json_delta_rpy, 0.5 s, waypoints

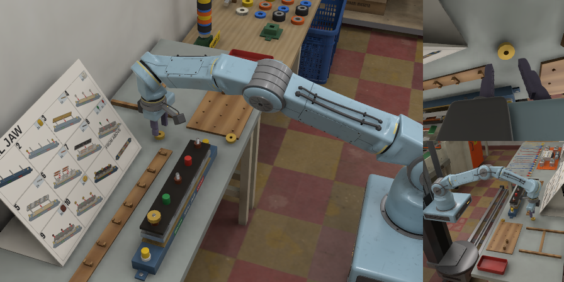R 763 -32 48, -1 1 -100, -13 -99 0, 38. Base. Camera 238 988 1003, 25 -71 -66, -94 -33 0

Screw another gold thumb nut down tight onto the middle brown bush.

{"arm": {"position": {"x": 3.5, "y": -7.1, "z": -6.0}, "rotation": {"roll": -0.3, "pitch": -0.6, "yaw": 7.5}}, "base": {"forward": 0.1, "left": 0.1, "turn_left": 0.0}}
